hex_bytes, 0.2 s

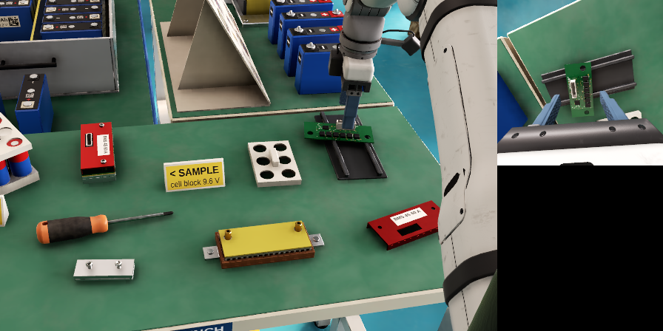R 208 564 884, 0 100 1, -7 1 -100, 70. Camera 630, 3 62 78, 100 -5 0

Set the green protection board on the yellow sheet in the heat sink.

80A8098858008008005DE
